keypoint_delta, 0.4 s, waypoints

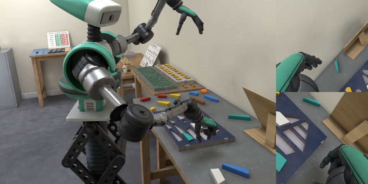R 272 607 1099, 2 100 3, 89 -3 45, 19, tips 15 23 125, 16 71 126, 6 43 73, -10 40 65, -21 39 59. L 251 163 1390, 0 100 0, -100 0 2, 96, tips 15 12 123, 21 -106 124, 4 -106 125, -13 -107 122, -28 -104 102. Base. Camera 1522, -2 32 95, 100 5 0

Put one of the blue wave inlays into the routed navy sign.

R583502363507500484493499515t500498500i500501500m500501501r500500500l500500500 L500500501 B500500500
